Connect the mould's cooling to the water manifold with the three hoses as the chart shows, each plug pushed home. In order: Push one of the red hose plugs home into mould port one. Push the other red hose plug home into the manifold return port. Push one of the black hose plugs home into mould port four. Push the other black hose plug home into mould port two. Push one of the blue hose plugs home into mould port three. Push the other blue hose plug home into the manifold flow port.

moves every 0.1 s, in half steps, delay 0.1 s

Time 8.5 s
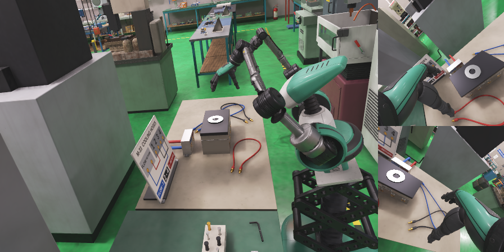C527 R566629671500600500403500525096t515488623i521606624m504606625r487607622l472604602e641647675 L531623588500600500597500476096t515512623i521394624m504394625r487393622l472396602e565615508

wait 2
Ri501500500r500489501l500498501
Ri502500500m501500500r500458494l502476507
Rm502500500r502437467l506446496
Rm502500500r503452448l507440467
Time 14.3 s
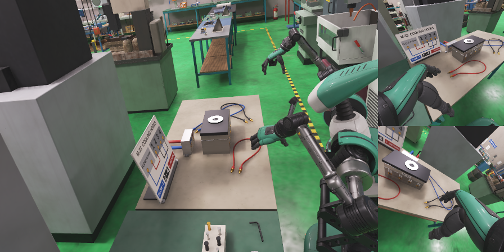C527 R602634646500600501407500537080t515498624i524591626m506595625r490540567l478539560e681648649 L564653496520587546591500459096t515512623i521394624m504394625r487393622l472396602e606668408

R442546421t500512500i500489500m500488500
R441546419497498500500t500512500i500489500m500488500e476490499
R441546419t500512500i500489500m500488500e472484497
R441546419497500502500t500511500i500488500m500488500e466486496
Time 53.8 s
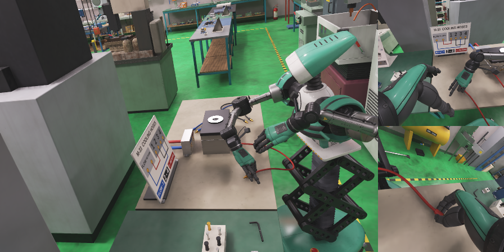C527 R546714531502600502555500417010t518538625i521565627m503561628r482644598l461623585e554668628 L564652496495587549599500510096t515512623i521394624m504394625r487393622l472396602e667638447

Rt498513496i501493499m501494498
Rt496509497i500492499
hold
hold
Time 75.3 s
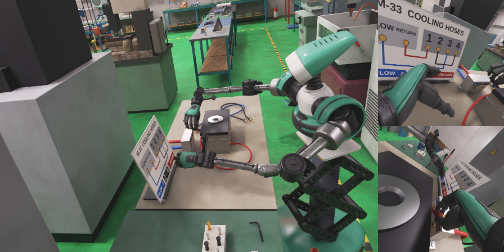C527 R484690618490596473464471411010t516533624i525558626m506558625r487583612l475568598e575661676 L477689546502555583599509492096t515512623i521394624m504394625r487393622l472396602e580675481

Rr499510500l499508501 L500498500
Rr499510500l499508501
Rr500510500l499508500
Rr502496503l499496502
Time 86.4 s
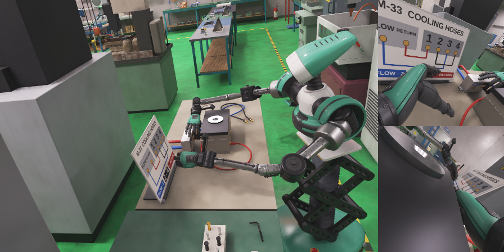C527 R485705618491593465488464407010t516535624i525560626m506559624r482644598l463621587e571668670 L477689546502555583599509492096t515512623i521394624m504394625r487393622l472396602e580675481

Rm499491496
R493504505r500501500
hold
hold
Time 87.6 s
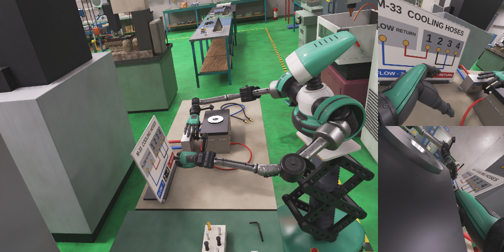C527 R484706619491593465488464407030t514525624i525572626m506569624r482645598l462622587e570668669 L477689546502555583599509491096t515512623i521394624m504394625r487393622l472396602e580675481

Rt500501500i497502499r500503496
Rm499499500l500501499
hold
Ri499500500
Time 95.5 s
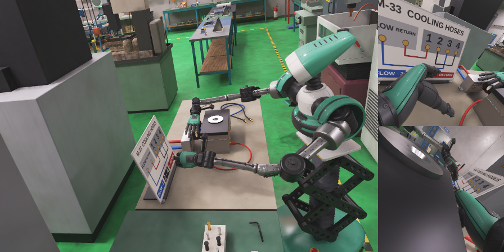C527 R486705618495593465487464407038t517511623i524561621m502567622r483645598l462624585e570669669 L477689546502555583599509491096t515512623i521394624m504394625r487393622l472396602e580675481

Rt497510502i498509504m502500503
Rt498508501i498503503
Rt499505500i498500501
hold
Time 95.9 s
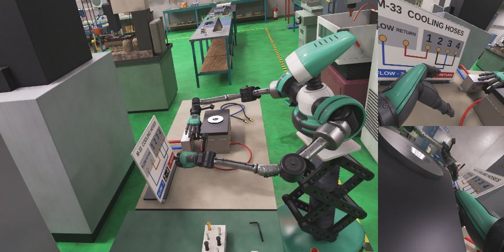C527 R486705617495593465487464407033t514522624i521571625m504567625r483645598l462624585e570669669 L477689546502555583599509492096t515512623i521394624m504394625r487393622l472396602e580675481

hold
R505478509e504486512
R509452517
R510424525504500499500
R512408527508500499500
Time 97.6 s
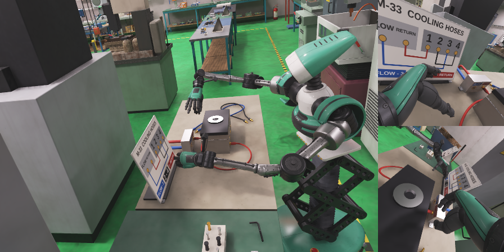C527 R493671634496599486470486406033t514522624i521571625m504568625r483640604l463619590e577652680 L477689546502555583599509491096t515512623i521394624m504394625r487393622l472396602e580675481

Rt501495500i502504500m502507500r506405490l515422489
Rt501489500i502510500m501511500r506423458l512444471
Rt500485500i501514500m501514500r502468458l504478468
Rt500483500i500516500m501516500r501494477l501495481
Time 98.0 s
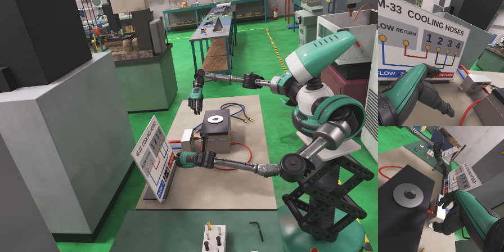C527 R493671634496599486470486406055t515511624i523582625m506581625r489540581l479540573e577652680 L477689546502555583599509491096t515512623i521394624m504394625r487393622l472396602e580675481

Rt500482500i500517500m500517500r501499487l500500490
Rt501484499i500517500m500517500r500500492l500500494
Rt501489499i500512500m500514500r500500495l500500496
Rt500494499i500505499l500500498
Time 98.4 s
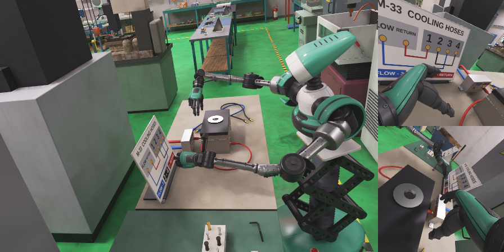C527 R493671634496599486470486406096t515490624i524603625m506603626r490540568l478539561e577652680 L477689546502555583599509492096t515512623i521394624m504394625r487393622l472396602e580675481

Ri500502499l500500499
Rr500500499 L506498497
L528492484496498499500
L554484468492496499500
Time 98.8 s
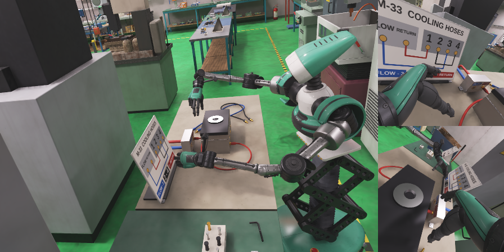C527 R493671634496599486470486406096t515488623i524605624m506606626r490540567l478539560e577652680 L479689545502556583599509492096t515512623i521394624m504394625r487393622l472396602e582675478

L578478454490496497500
L592476450488496498500
Ri500500501 L596476448487496496500
L596474448487494496500e578464424
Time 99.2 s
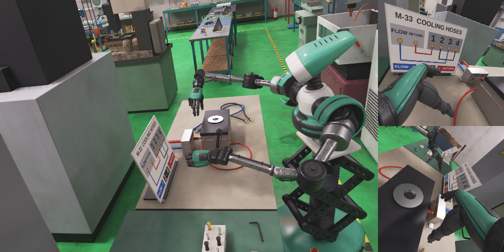C527 R493671634496599486470486406096t515488623i524606624m506606626r490540566l478539560e577652680 L497684535499564577600507496096t515512623i521394624m504394625r487393622l472396602e596671460

L596474448485494496500e581458432
L596474448485496496500e584458441
Ri500502499 L596474448487496496500
L597474446487496496500
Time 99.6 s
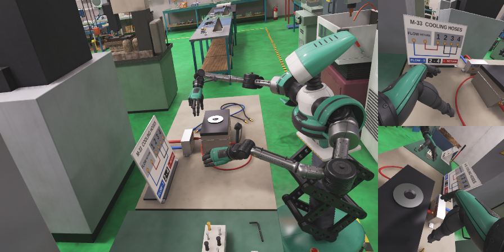C527 R493671634496599486470486406096t515488623i523603625m506606626r490540566l478539560e577652680 L516680524496571570600504501096t515512623i521394624m504394625r487393622l472396602e615662447

L597474446485496496500
L596474448485496496500
L594474448487496496500
L596474448487496496500
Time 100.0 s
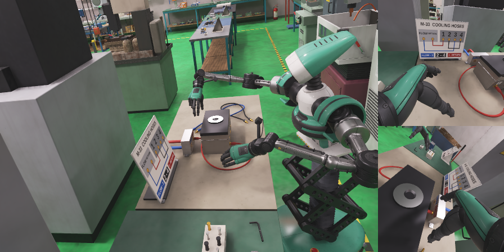C527 R493671634496599486470486406096t515488623i523602626m506606626r490540566l478539560e577652680 L536675512495578562600503505096t515512623i521394624m504394625r487393622l472396602e636651441

L595474446485496496500
L592474448485496496500
L582476454487496496500e603456528
L571478461489496495500
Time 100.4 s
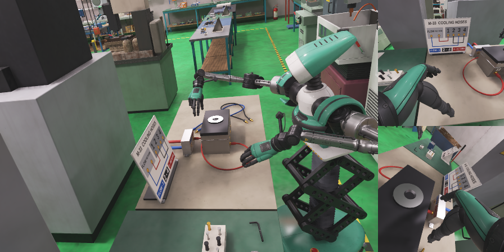C527 R493671634496599486470486406096t515488623i523602626m506606626r490540566l478539560e577652680 L555671501494584554600501509096t515512623i521394624m504394625r487393622l472396602e661638445

L554484468492498497500
L541488476493498497500
L524494486
hold
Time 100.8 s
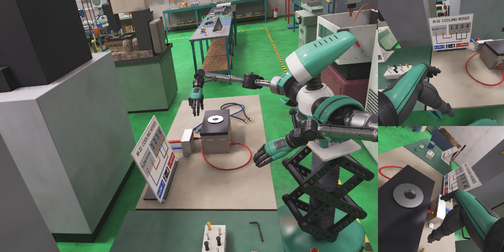C527 R493671634496599486470486406096t515488623i523602626m506606626r490540566l478539560e577652680 L565668496494587550599500511096t515512623i521394624m504394625r487393622l472396602e672635450

hold
hold
hold
R502498500 L500496500
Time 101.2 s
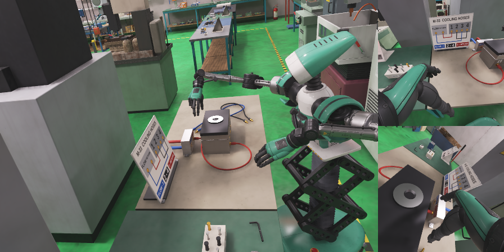C527 R493671634496599486470486406096t515488623i523602626m506606626r490540566l478539560e577652680 L565668496495587550599500511096t515512623i521394624m504394625r487393622l472396602e672635450

R502484500e497504494 L502486500500500502500e504482501
R502466500500500502500e494502485 L502468500e507458503
R502452502e490496475 L502454500e504444501
R504448501e488492469 L502448500e500444498
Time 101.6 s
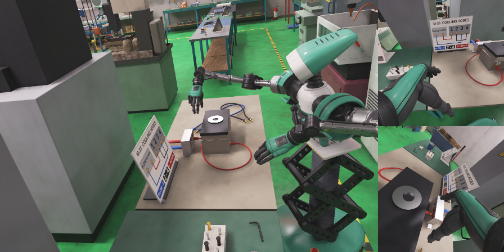C527 R493664634495599486470485406096t515488623i523602626m506606626r490540566l478539560e575652677 L565662496494587550599501511096t515512623i521394624m504394625r487393622l472396602e673628450

R502454500e489484469 L502454500e499448496
R498462498e492478471 L500460500e499448496
R496474499e494480473 L498472498e497448496
R498490498502500498500e492496475 Le498460498
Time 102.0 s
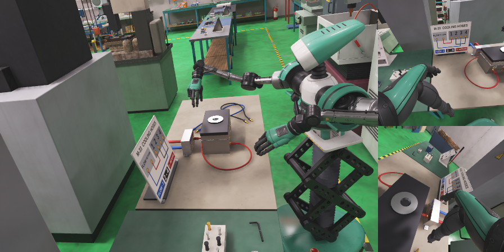C527 R493656634495599486470485406096t515488623i523602626m506606626r490540566l478539560e574648671 L565653496494586550599500511096t515512623i521394624m504394625r487393622l472396602e673617450

Re493506483 L498498500
hold
L498498500500500500500
hold
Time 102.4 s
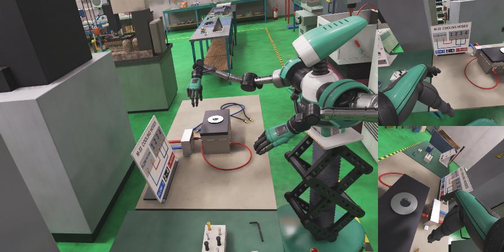C527 R493656634496599487470486406096t515488623i523602626m506606626r490540566l478539560e573649669 L564653496495586550599500511096t515512623i521394624m504394625r487393622l472396602e672615450

hold
B497503500
B492508499
B486514499
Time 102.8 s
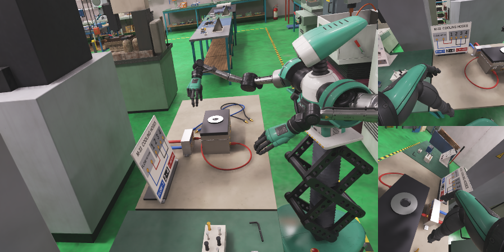C527 R494657634496599487470486406096t515488623i523602626m506606626r490540566l478539560e574649668 L565653496495587550599500511096t515512623i521394624m504394625r487393622l472396602e674615448

B480520498
B474526498
R506496497 B469531497
B466534497
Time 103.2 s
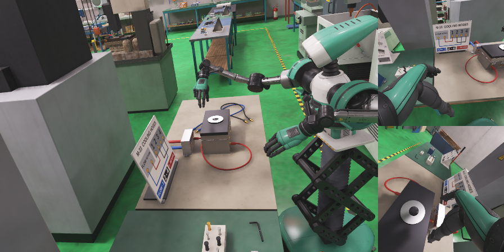C527 R507656625496599487469486406096t515488623i523602626m506606626r490540566l478539560e587649659 L577653487495587550600500510096t515512623i521394624m504394625r487393622l472396602e685615439

B465536496
B464536497
B464536497
B465535497
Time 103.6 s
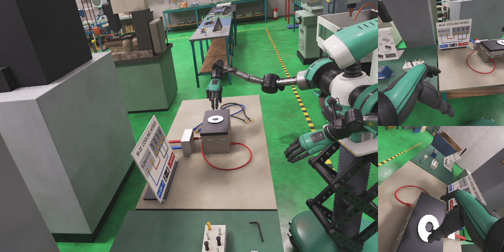C527 R524656614495599487469486406096t515488623i523602626m506606626r490540566l478539560e605649647 L594653474495586550600500509096t515512623i521394624m504394625r487393622l472396602e701615426

B468532497
B472528497
B478523498
B484516498
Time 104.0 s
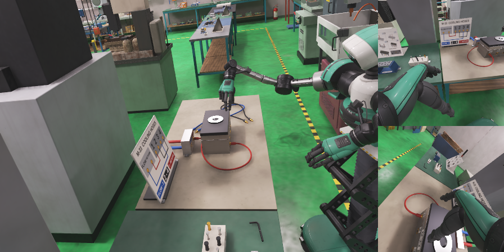C527 R539656604495599487468486406096t515488623i523602626m506606626r490540566l478539560e619649637 L607653464495586550600500508096t515512623i521394624m504394625r487393622l472396602e713615415

B490509499
hold
hold
hold
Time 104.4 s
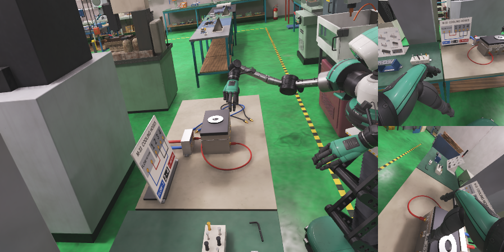C527 R541656603495599487468486406096t515488623i523602626m506606626r490540566l478539560e622649635 L609653463496586550600500508096t515512623i521394624m504394625r487393622l472396602e716615413

hold
hold
hold
hold
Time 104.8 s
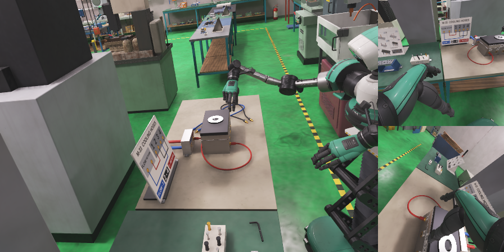C527 R541656603495599487468486406096t515488623i523602626m506606626r490540566l478539560e622649635 L609653463496586550600500508096t515512623i521394624m504394625r487393622l472396602e716615413

hold
hold
hold
R508512525500508498500t500505502i501501500m500499500
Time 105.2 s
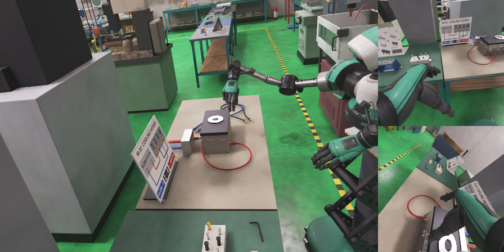C527 R541656603495599487468486406096t515488623i523602626m506606626r490540566l478539560e622649635 L609653463496586550600500508096t515512623i521394624m504394625r487393622l472396602e715615413

R515526552502516498500t500511501i501496500m500494500
R521540574501522496500t500511501i500491500m500489500
R522544583501526496500t500511500i500490499m500489500
R523546589503528495500i500491499m500488500
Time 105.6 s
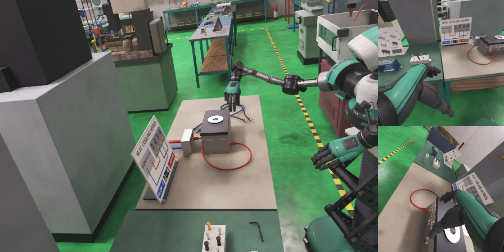C527 R545664617496599488453488412079t515501626i524592626m506595625r490540566l478539560e631652643 L609653463496586550600500508096t515512623i521394624m504394625r487393622l472396602e715615413

R523546589503528495500i500489500m500488500
R523546587503528493500t500503498i500487500m500488499
R525546587501528494500t500508500i500488500m500488500
R525546587501528496500t500512500i500488500m500488500
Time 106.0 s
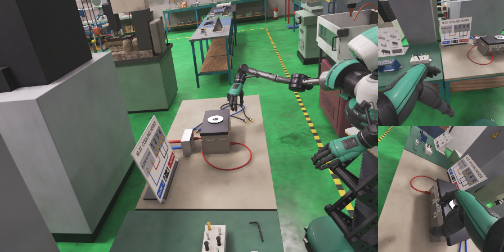C527 R550674636498599490436491424057t515507624i524578625m506580625r490540566l478539560e642653651 L609653463496586550600500508096t515512623i521394624m504394625r487393622l472396602e716615413

R523546587503526495500t500512500i500495500m500488500
R523546587503526495500t500510500i500495500m500495500e543482525
R523546587503528495500t500510500i500497500m500496500e538484522
R523546587503528495500t500509499i499493499m500495499r500501499l501500498e531488517
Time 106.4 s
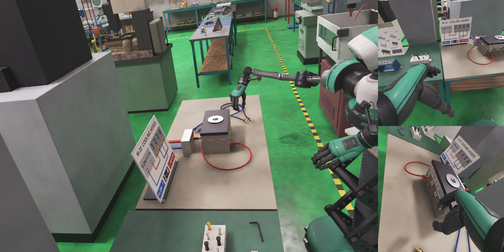C527 R555684654500600492422495438034t515521625i524570625m506570625r490540566l478539560e652651656 L609653463496586550600500508096t515512623i521394624m504394625r487393622l472396602e716615413

R523548587503528493500t499500500i500499500m500499500r500501500l501500499
R520550584503526495500t500502500i500499500m500499500
R519552574503524495500t500500501i501502500m500502500
R512560549501518496500t500501500i500501500m500501500
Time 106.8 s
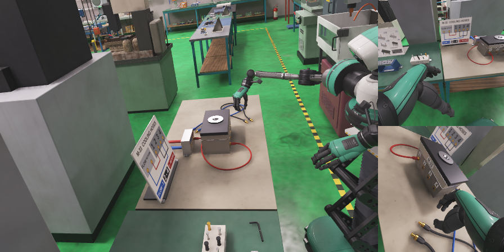C527 R560695672502600493411499454028t515525625i524567625m506568625r490540566l479539559e656650658 L609653463496586550600500508096t515512623i521394624m504394625r487393622l472396602e716615413

R506564525502512498500
R501558508502506500500
R500542502502504500500
R500524500
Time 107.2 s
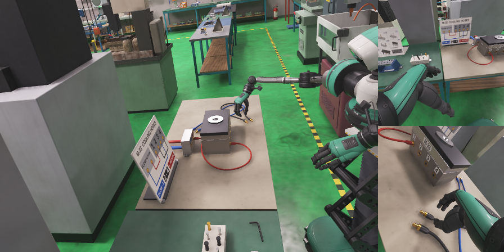C527 R561707675503600493408500460029t515525624i523568625m506568625r490540566l479539559e656654656 L609653463496586550600500508096t515512623i521394624m504394625r487393622l472396602e716615413

hold
hold
hold
R502500498
R503502493
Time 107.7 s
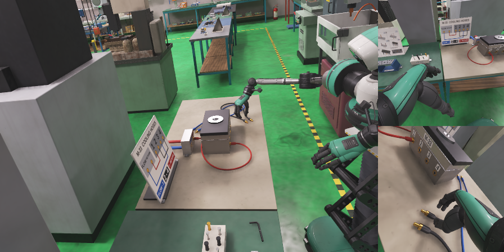C527 R561708675503600494408500460029t515525624i523568625m506568625r490540566l479539559e656655656 L609653463496586550600500508096t515512623i521394624m504394625r487393622l472396602e716615413

R505502491
R506504489
R507504491498498500500
R505502491
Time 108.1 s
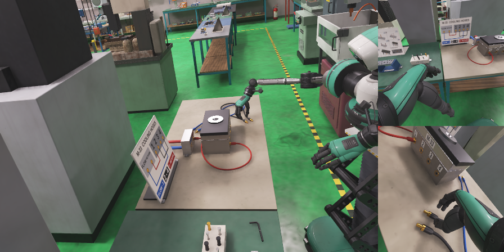C527 R562709673503600494408500460029t515525624i523568625m506568625r490540566l479539559e658655657 L609653463496586550600500508096t515512623i521394624m504394625r487393622l472396602e715615413

R505504491
R506504489
R505506491
R501506496
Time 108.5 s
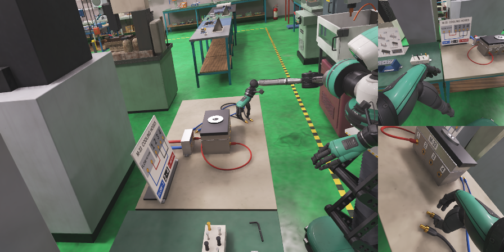C527 R563709671503600493409500459029t515525624i523568625m506568625r490540566l479539559e660654658 L609653463496586550600500508096t515512623i521394624m504394625r487393622l472396602e715615413

R500510498
R500510500
R500510502
R500510502
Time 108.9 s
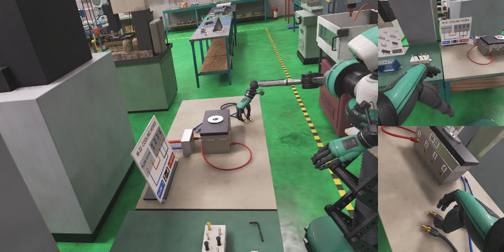C527 R563712671503600493409500459029t515525624i523568625m506568625r490540566l479539559e660656657 L609653463496586550600500508096t515512623i521394624m504394625r487393622l472396602e715615413

R502510500
R500510500
R500510500
R500510500e498498500
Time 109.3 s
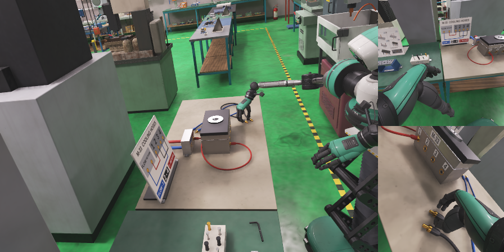C527 R563714671503600493409500459029t515525624i523568625m506568625r490540566l479539559e659657657 L609653463496586550600500508096t515512623i521394624m504394625r487393622l472396602e716615413

R500510500
R500510500
hold
R500500500
